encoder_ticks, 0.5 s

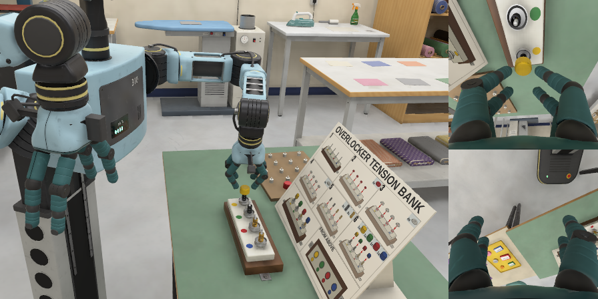R joints 47 128 -18 123 -49 102 106, 260 -398 348, 0 0 -100, 0 100 0, 112, tips 19 -66 131, 19 66 131, -19 66 131, -19 -66 131. L joints 88 34 -94 111 -92 100 -84, 390 129 111, -8 24 -97, -95 -31 0, 32, tips 19 24 131, 19 -24 131, -19 -24 131, -19 24 131. Torso joints 730. Base. Camera 578 -807 660, -23 87 -44, 96 28 5
2584,3506,1838,3452,1489,3208,3254,112,19,-66,131,19,66,131,-19,66,131,-19,-66,131,3053,2437,977,3316,1006,3191,1088,32,19,24,131,19,-24,131,-19,-24,131,-19,24,131,730,0,0,2048

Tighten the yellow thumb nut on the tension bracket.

2583,3506,1841,3450,1491,3210,3254,112,19,-66,131,19,66,131,-19,66,131,-19,-66,131,3006,2510,1035,3290,1128,3099,1879,32,19,24,131,19,-24,131,-19,-24,131,-19,24,131,728,0,0,2048
